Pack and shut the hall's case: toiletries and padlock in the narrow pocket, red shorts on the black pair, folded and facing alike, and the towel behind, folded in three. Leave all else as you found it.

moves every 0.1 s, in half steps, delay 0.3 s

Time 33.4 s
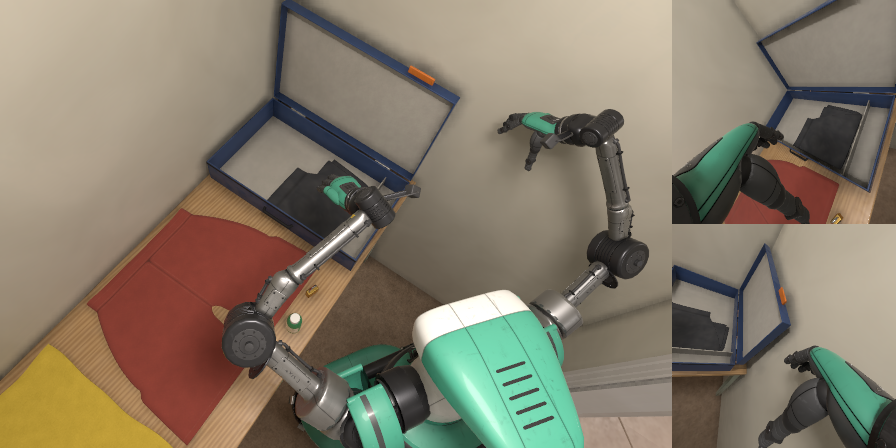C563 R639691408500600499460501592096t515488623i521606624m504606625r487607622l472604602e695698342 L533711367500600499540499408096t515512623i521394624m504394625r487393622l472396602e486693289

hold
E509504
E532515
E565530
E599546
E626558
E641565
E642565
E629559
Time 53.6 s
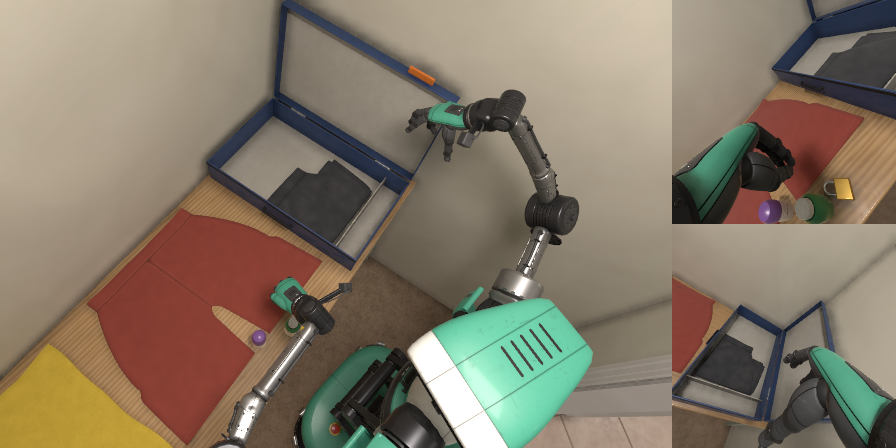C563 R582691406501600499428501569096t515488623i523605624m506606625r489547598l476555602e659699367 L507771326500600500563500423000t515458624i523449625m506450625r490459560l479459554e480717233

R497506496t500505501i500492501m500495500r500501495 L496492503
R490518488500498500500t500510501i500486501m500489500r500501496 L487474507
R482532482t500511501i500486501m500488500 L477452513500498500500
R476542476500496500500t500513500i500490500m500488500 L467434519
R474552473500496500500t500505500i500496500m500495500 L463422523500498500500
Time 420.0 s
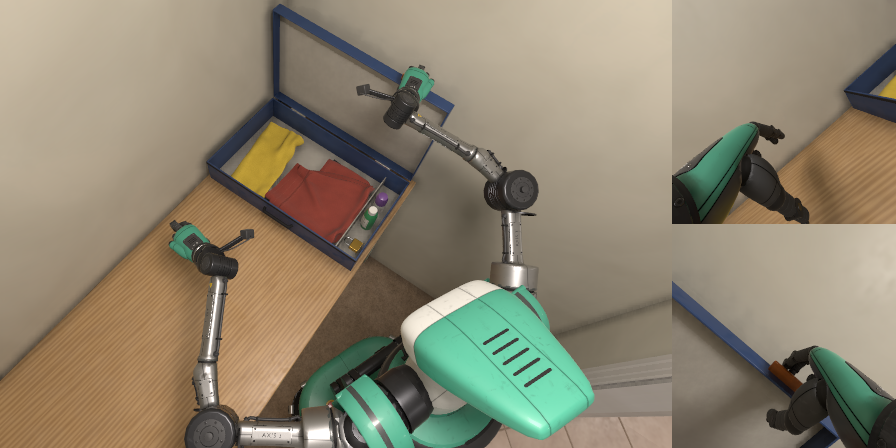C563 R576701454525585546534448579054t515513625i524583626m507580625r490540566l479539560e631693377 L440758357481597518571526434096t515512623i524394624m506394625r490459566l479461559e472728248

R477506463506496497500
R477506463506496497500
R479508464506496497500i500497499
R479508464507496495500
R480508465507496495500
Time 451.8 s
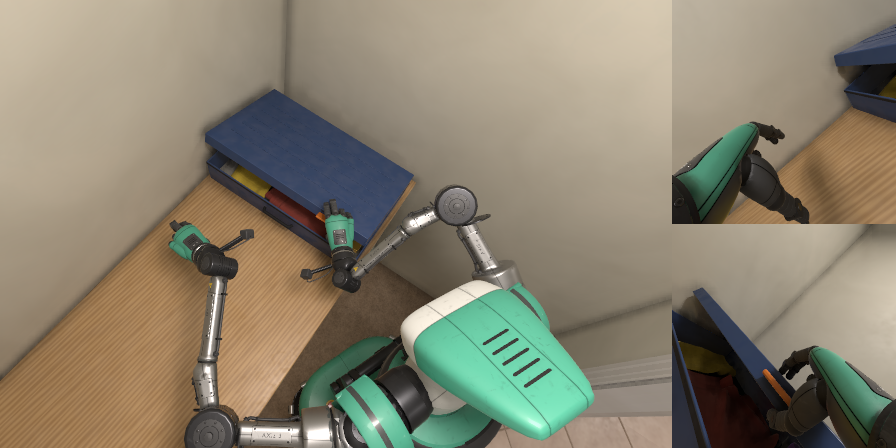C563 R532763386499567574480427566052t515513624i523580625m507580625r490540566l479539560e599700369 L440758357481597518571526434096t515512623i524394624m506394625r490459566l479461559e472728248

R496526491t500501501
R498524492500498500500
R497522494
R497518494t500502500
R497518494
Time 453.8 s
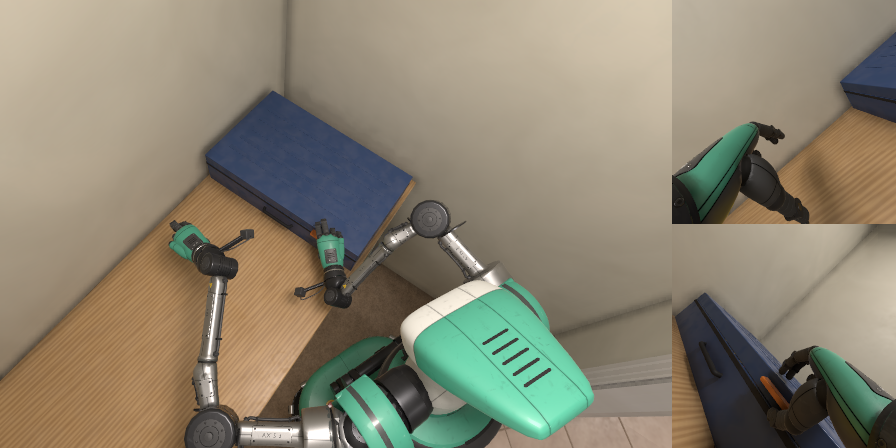C563 R528783381498567574479427565051t515515624i523580625m507580625r490540566l479539560e590717367 L440758357481597518571526434096t515512623i524394624m506394625r490459566l479461559e472728248

hold
R500500500
R500500500
hold
R500500500
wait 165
R492498489500496500500t500495500i500504500m500504500
R485498476500492500500t500490500i500510500m500510500e495512497
R477498463499490502500t500485500i500515500m500515500e497522501
R474496455496488503500t500483500i500516500m500517500e497528501
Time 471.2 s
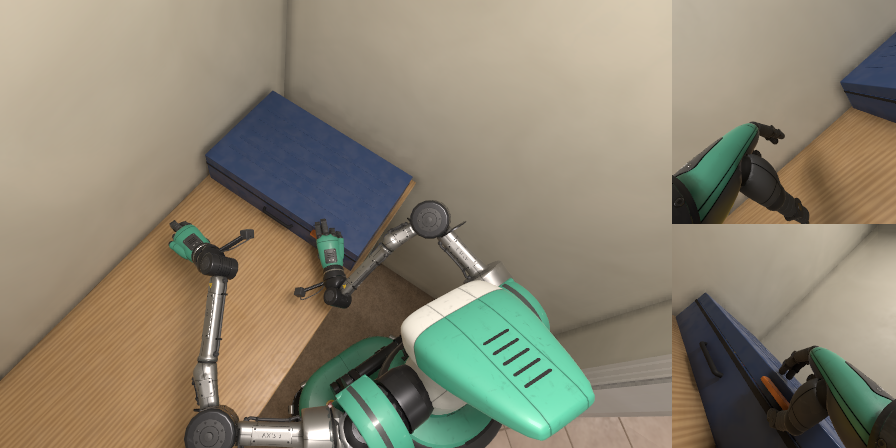C563 R528783380498567574479427565052t515514624i523580625m507581625r490540566l479539560e590717367 L440758357481597518571526434096t515512623i524394624m506394625r490459566l479461559e472728248

R473488454496484503500t501483499i500513500m500517500e501518503
R473476454495480502500
R476462460493478501500i500505499
R480450465493478501500i500503499
R486444467492478502500t500499500
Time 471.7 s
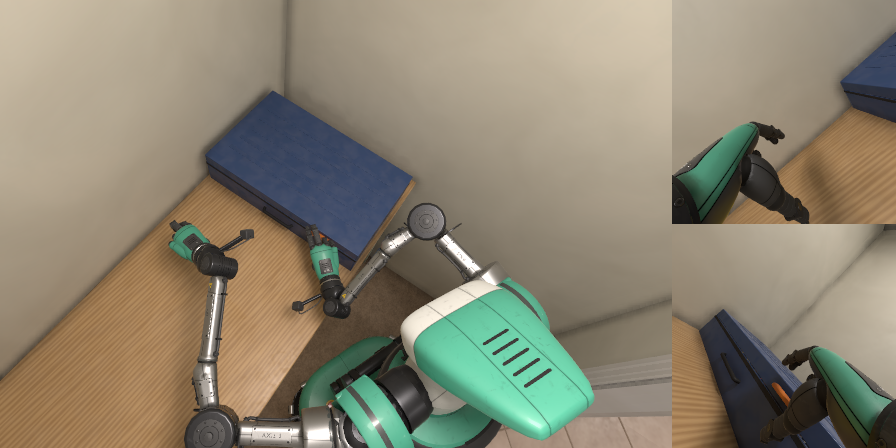C563 R521781370489569572473428564096t515491624i524602625m507603626r490540566l479539560e589721367 L440758357481597518571526434096t515512623i524394624m506394625r490459566l479461559e472728248

R486444467490478502500
R485444469491478500500e521458507
R485444469491478500500e525458509
R485442469491476500500e528460508
R485444469490478502500e526466507
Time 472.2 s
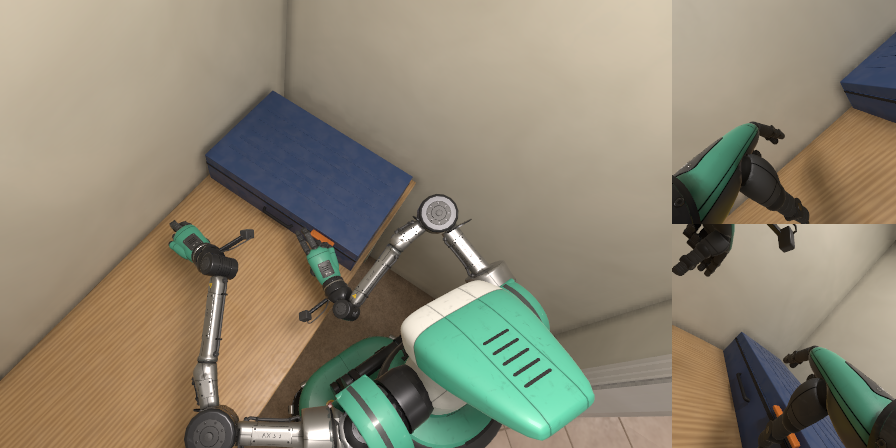C563 R516768361475574563461433563096t515487623i524606624m507607625r490540566l479539560e593714369 L440758357481597518571526434096t515512623i524394624m506394625r490459566l479461559e472728248

R486450475492480502500e522474505
R489460478495484502500
R491468484496486500500
R493476487496490500500
R497486494497494501500
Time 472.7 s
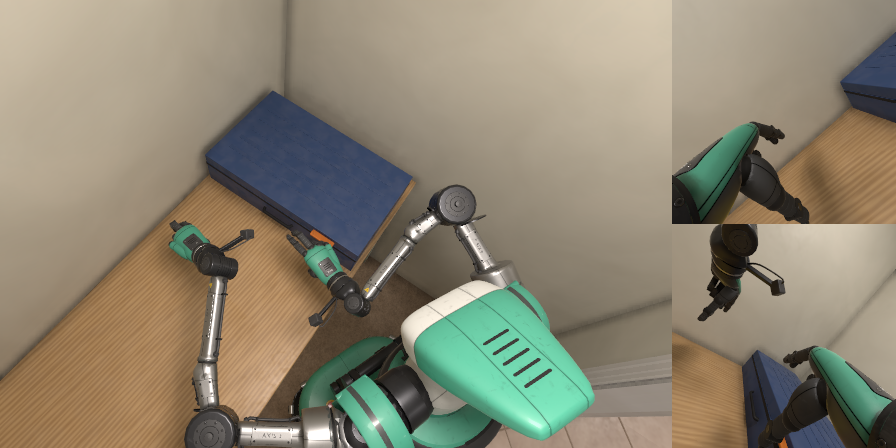C563 R512755353464578551450437559096t515488623i524606624m507607625r490540566l479539560e599704370 L440758357481597518571526434096t515512623i524394624m506394625r490459566l479461559e472728248

hold
hold
hold
hold
hold
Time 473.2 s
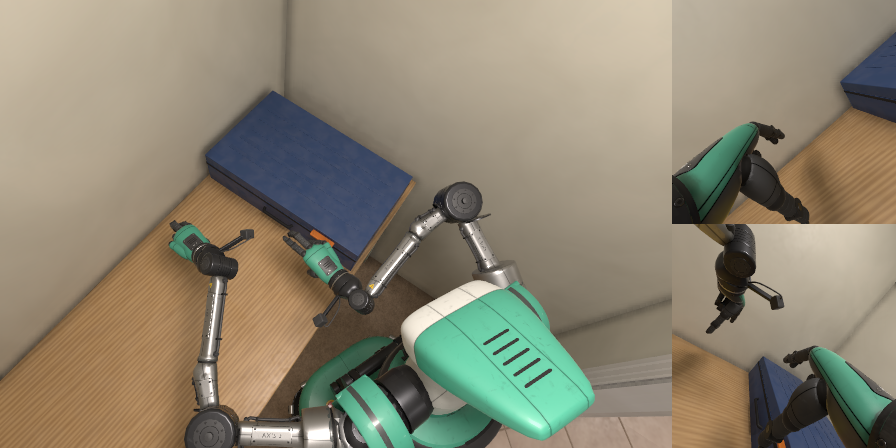C563 R510751351460579547446438557096t515488623i524606624m507607625r490540566l479539560e601702371 L440758357481597518571526434096t515512623i524394624m506394625r490459566l479461559e472728248

R501500498
hold
hold
hold
hold
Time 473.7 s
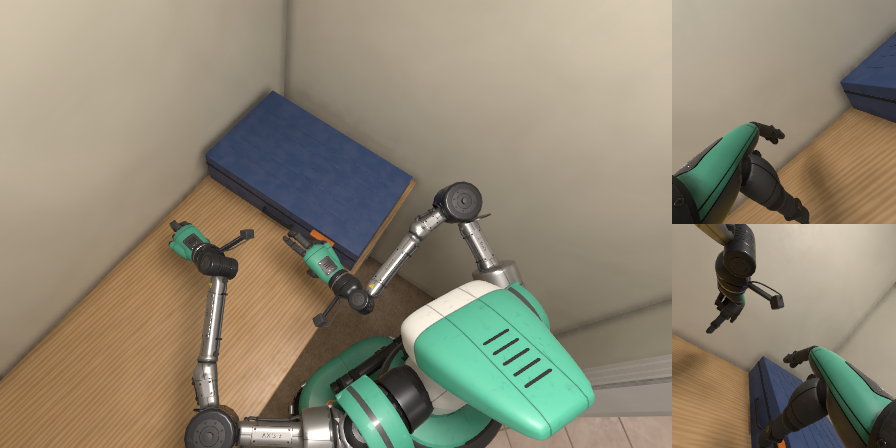C563 R510751351460579547446438557096t515488623i524606624m507607625r490540566l479539560e601703371 L440758357481597518571526434096t515512623i524394624m506394625r490459566l479461559e472728248

hold
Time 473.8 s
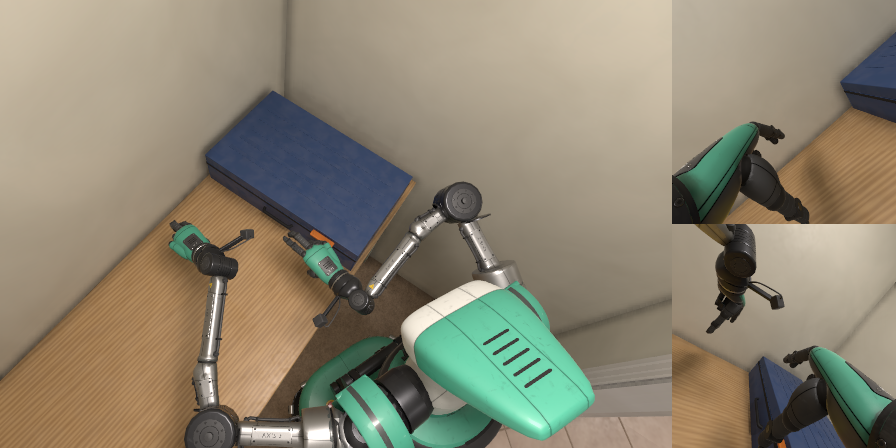C563 R510751351460579547446438557096t515488623i524606624m507607625r490540566l479539560e601703371 L440758357481597518571526434096t515512623i524394624m506394625r490459566l479461559e472728248

hold
hold
hold
hold
hold
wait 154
done
